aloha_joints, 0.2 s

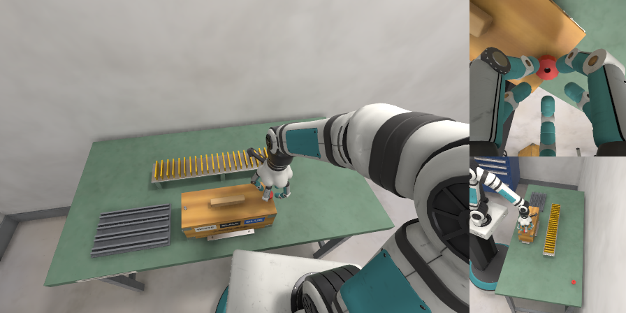R joints -20 -1 137 0 44 111, 384 116 191, 1 0 -100, -2 -100 0, 42, tips 0 -29 146, 27 -9 146, 17 24 147, -17 24 146, -27 -9 146. Torso joints 667. Base. Camera 16 196 826, 61 7 -79, 12 -99 0
[-0.344, -0.015, 2.392, -0.005, 0.760, 1.936, 0.27, 0.000, -0.029, 0.146, 0.027, -0.009, 0.146, 0.017, 0.024, 0.147, -0.017, 0.024, 0.146, -0.027, -0.009, 0.146, 0.667, 0.000, 0.000, 0.000]

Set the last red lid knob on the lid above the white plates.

[-0.346, -0.041, 2.380, -0.005, 0.801, 1.938, 0.27, 0.000, -0.029, 0.146, 0.027, -0.009, 0.146, 0.018, 0.023, 0.147, -0.017, 0.024, 0.146, -0.027, -0.009, 0.146, 0.667, 0.000, 0.000, 0.000]
